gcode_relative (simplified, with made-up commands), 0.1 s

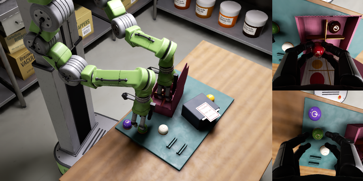R 419 -187 936, 0 1 -100, 0 100 1, 41, tips 19 -29 146, 18 28 146, -18 29 146, -18 -29 146. L 468 -19 955, 11 0 -99, 3 100 1, 19, tips 19 17 146, 18 -18 146, -18 -20 146, -18 20 146. Base. Camera 720 -909 1972, -28 62 -73, 91 41 0

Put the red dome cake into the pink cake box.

T1 G91 G1 X0.0 Y0.0 Z0.0 A0.0 B0.0 C0.0 S41.4
T2 G91 G1 X0.1 Y-0.6 Z-0.3 A0.0 B0.0 C0.0 S15.4
